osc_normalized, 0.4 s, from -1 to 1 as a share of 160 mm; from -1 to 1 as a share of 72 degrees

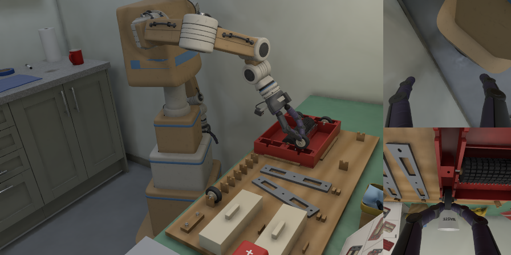R 514 -397 932, 56 -25 -79, 41 91 0, 9, tips 0 -12 146, 0 14 146. L 47 333 463, 9 0 -100, -76 -65 -7, 126, tips 0 75 146, 0 -74 147. Base. Camera 438 -1322 1409, -25 87 -43, 97 23 -9

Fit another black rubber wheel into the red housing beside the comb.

[0.000, -0.004, -0.023, 0.000, 0.000, 0.000, 1.00, 0.000, 0.000, 0.000, 0.000, 0.007, 0.001, 0.000, 0.000, 0.000, 0.000, 0.000, 0.000, -1.00, 0.000, 0.000, 0.000, 0.000, 0.000, 0.000, 0.000, 0.000, 0.000]
